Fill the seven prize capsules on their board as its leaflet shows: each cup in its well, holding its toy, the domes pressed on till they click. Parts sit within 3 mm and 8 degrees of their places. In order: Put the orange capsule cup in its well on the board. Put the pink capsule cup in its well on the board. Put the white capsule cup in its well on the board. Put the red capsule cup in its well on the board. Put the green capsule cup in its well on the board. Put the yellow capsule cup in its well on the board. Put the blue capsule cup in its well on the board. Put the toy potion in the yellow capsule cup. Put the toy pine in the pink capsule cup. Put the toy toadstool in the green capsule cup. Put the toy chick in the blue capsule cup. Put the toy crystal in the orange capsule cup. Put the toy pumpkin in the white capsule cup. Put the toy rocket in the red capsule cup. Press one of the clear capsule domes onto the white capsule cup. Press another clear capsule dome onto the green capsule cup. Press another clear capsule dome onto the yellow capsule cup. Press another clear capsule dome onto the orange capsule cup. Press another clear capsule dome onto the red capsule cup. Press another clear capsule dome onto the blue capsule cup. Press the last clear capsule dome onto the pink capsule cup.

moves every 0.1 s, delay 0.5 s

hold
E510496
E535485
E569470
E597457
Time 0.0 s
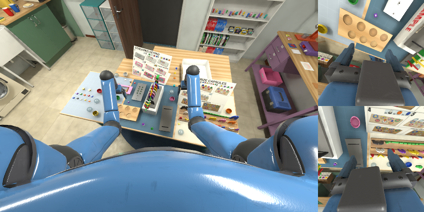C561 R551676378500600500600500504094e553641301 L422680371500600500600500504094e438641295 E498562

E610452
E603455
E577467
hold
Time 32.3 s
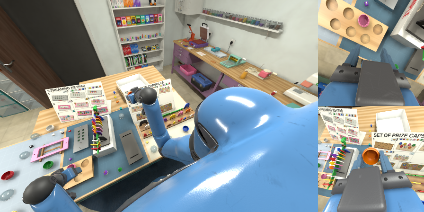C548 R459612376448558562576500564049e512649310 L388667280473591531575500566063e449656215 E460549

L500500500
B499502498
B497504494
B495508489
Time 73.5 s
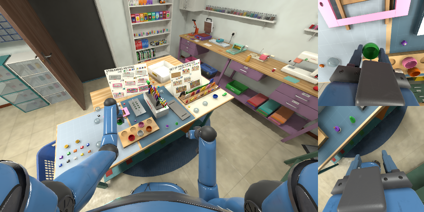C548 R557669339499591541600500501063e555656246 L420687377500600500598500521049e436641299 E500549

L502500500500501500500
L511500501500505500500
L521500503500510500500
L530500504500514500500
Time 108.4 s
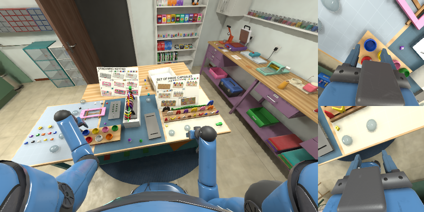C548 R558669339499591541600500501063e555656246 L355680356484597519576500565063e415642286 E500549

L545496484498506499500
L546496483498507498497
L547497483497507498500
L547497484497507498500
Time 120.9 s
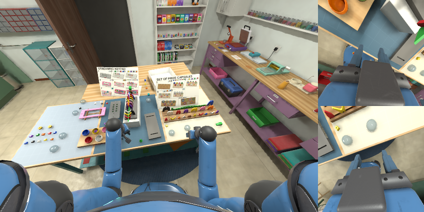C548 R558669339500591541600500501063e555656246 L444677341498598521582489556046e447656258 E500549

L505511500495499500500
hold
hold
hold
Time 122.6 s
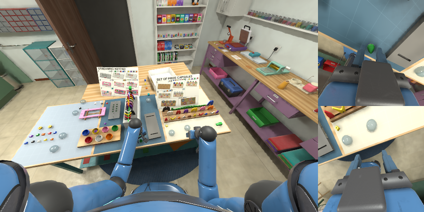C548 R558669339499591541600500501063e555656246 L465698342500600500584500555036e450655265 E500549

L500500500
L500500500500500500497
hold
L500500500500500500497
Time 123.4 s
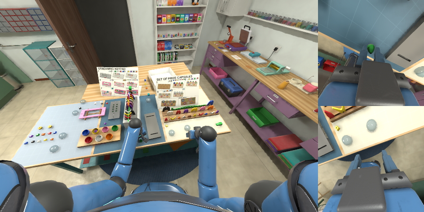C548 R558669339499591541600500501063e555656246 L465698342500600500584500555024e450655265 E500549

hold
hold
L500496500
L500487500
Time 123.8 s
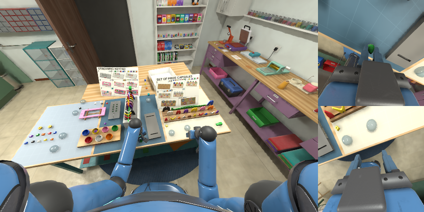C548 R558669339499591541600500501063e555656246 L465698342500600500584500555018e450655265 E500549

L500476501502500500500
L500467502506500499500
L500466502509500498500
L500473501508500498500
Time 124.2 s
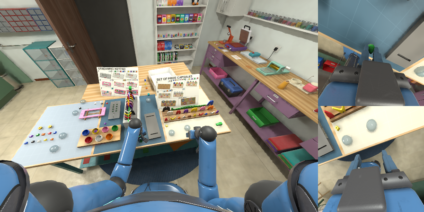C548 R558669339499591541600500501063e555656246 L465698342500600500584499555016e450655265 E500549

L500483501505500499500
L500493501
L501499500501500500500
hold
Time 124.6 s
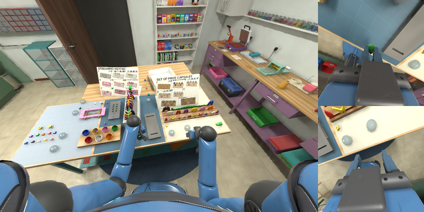C548 R558669339499591541600500501063e555656246 L465686343501600507584495554016e450655265 E500549

L500500500
L494499499501500500500
L483498498503499500500
L471497496504499500500
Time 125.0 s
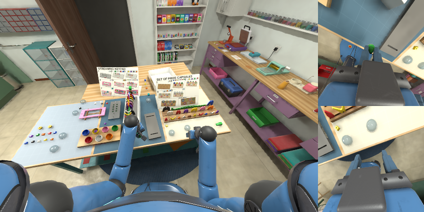C548 R558669339499591541600500501063e555656246 L465680343503599513584490554016e450655264 E500549

L460496494503498501500
L454496493502497503500
L452495492502497503500
L451495493502497503500
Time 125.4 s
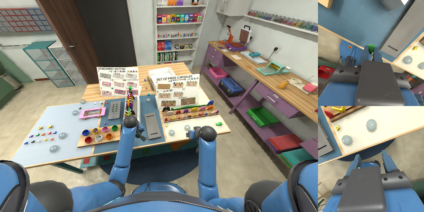C548 R557669339499591541600500501063e555656246 L463680343503599515584489554016e450655263 E500549

L450496494501497504500
L450497497500497504500
L450497502500497503500
L451499509499499503500
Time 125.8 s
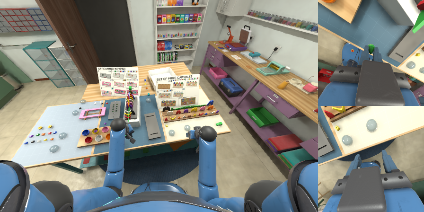C548 R558669339499591541600500501063e555656246 L446678340500598519582489556016e447656258 E500549

L453501517497501503500
L458503525495504502500
L463504531493506501500
L467505534492508499500
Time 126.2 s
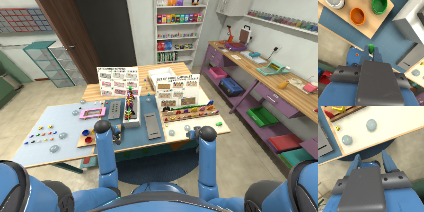C548 R558669339499591541600500501063e555656246 L424677338496598521580491559016e445656257 E500549

L472505535491510498500
L478504531491509498500
L484503523493507498500
L491501514496504498500
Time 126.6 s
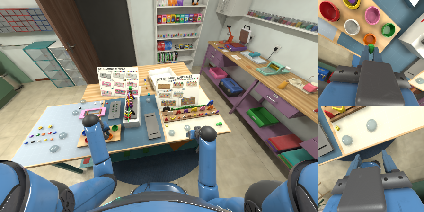C548 R558669339499591541600500501063e555656246 L405678347494599516582496557016e439654269 E500549

L497500506
hold
hold
hold
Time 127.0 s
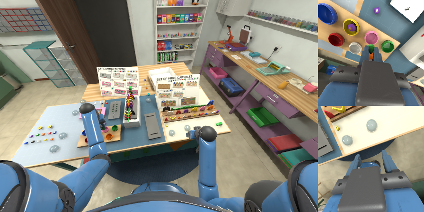C548 R558669339499591541600500501063e555656246 L393680360499600503589500546016e429646288 E500549

L501508500499501500500
L502517500
L501520500
L500518500
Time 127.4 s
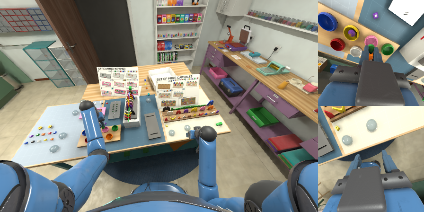C548 R558669339499591541600500501063e555656246 L391680362500600501590500544016e426642293 E500549

L500514499
L501509499
L501505500
L500502500500500500506
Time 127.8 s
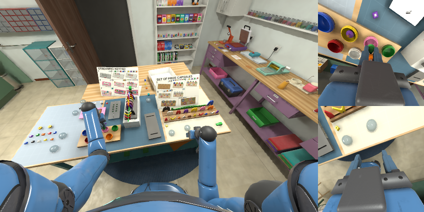C548 R558669339499591541600500501063e555656246 L392685362500600500590500543016e426643292 E500549

hold
hold
hold
hold
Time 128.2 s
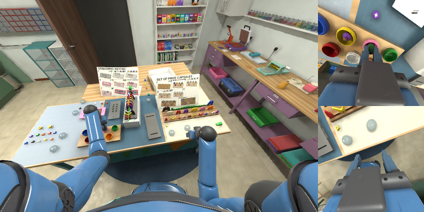C548 R558669339499591541600500501063e555656246 L392691362500600500590500543016e427643291 E500549

hold
L500499500
L500493500
L500486500
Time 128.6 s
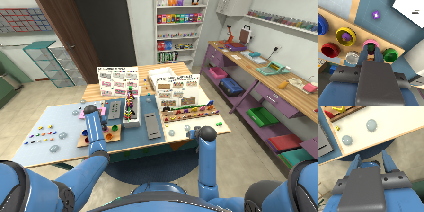C548 R558669339499591541600500501063e555656246 L392691362500600500590500543022e427643291 E500549

L500482500
L501481500
L501482500
L500486500
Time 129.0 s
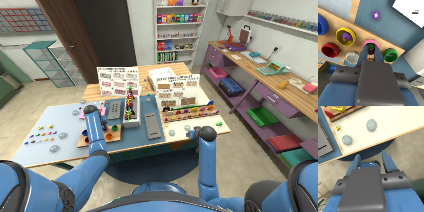C548 R558669339499591541600500501063e555656246 L392691362500600500590500543022e427643291 E500549

L500492500
hold
hold
hold
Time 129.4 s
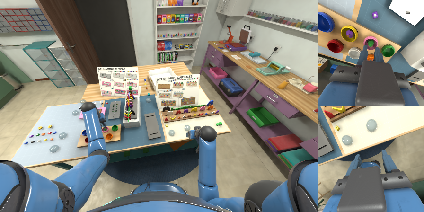C548 R558669339499591541600500501063e555656246 L392683362500600500590500543022e426643292 E500549

L510498495504502502500
L522495489508504503500
L534493483509507504500
L541490480510509504500
L545490478509510503500
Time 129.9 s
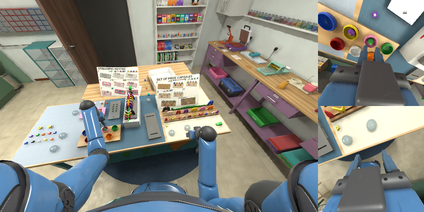C548 R558669339499591541600500501063e555656246 L392680362500600500590500543022e426642293 E500549

L546490477508511502500
L546491478509512502500
L546491478510512501500
L546490478510513501500
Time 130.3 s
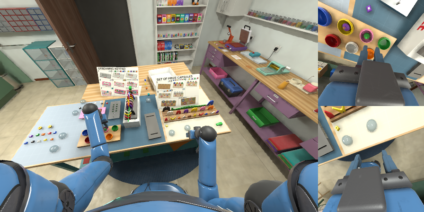C548 R558669339500591541600500501063e555656246 L401678358496599509593500538022e433648284 E500549

L544490480510513501500
L535493484508511500500
L524495489505508500500
L512498494503504500500
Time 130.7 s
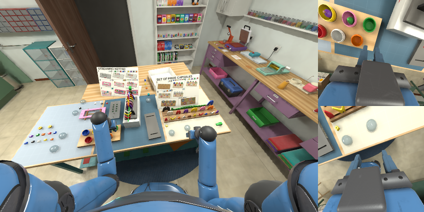C548 R558669339500591541600500501063e555656246 L421674349494597524598500522022e442654266 E500549

hold
hold
L500499501
hold
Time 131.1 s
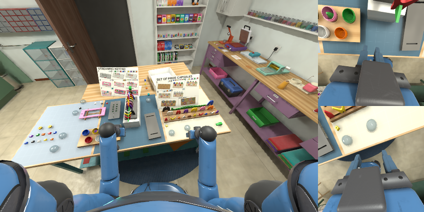C548 R557669339499591541600500501063e555656246 L438670341498593538600500506022e447656249 E500549

B501496501
B502489502
B503482504
B504474505
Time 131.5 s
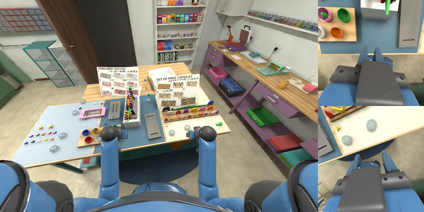C548 R558669339499591541600500501063e555656246 L442669339499591541600500501022e448656246 E500549

B505467506
B507460508
L502500500 B508455509
B509450510
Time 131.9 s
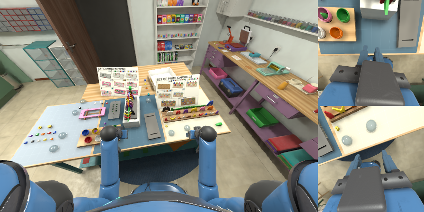C548 R558669339500591541600500501063e557656246 L443669339500591541600500501022e449656247 E500549

B510445511
B511441512
B511437512
B511435513
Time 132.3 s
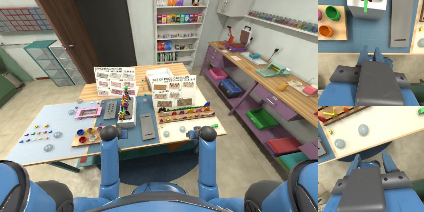C548 R558669339500591541600500501063e555656246 L442669339500591541600500501022e448656246 E500549

B511434513
B512434513
B512434513
B512435513
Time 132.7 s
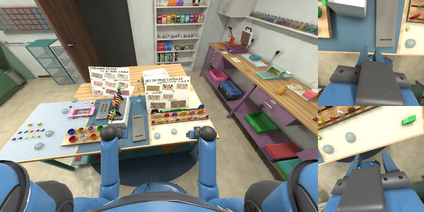C548 R558669339500591541600500501063e555656246 L443669339500591541600500501022e448656246 E500549

B511437513
B511440512
B510444511
B509449510
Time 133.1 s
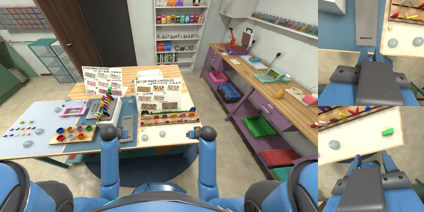C548 R557669339499591541600500501063e555656246 L442669339500591541600500501022e447656246 E500549

B508454509
B507460508
B506466507
B504473506
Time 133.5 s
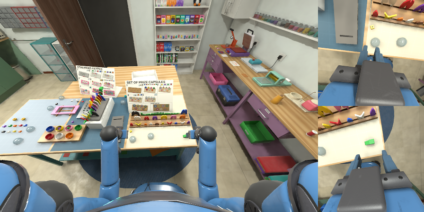C548 R557669339499591541600500501063e554656246 L442669339499591541600500501022e447656246 E500549

B503480504
B502487502
hold
B500497503
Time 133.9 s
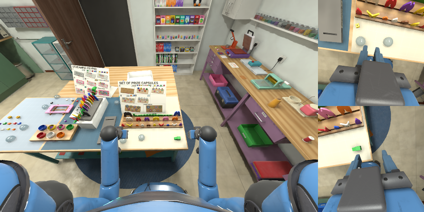C548 R557669339499591541600500501063e554656246 L442669339499591541600500501022e447656246 E500549

B499494507
B499489512
B499485517
B498480522
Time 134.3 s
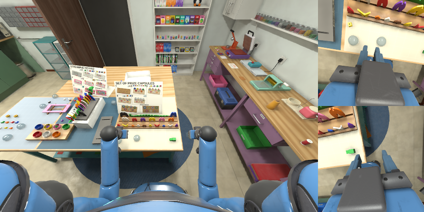C548 R557669339499591541600500501063e554656246 L442669339499591541600500501022e447656246 E500549

L502499500 B497475527
B498471531
B498467536
B497464540
